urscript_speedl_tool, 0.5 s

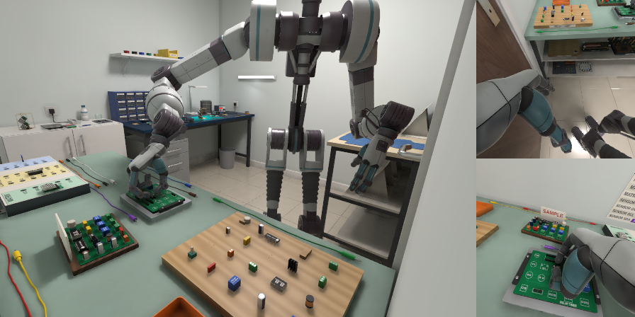R -260 345 672, 23 94 -25, -74 0 -67, 4, tips 24 41 133, 27 76 136, 9 55 84. L 448 326 838, -22 88 42, 33 -34 88, 119, tips 21 14 152, 30 -130 154, 6 -130 154. Base. Camera 376, 1 31 95, 100 -2 0

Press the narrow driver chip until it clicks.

speedl(in_tool([0.007, -0.002, -0.014, 0.00, 0.00, 0.00]), a=5) # right
rq_move(255) # right
set_thumb([0.000, 0.010, 0.000]) # right
set_index([0.002, -0.013, 0.000]) # right
set_middle([0.000, -0.003, 0.014]) # right
speedl(in_tool([0.000, 0.000, 0.000, 0.00, 0.00, 0.00]), a=5) # left
rq_move(0) # left
set_thumb([0.000, 0.000, 0.000]) # left
set_index([0.000, 0.000, 0.000]) # left
set_middle([0.000, 0.000, 0.000]) # left
set_base([0.000, 0.000, 0.000])
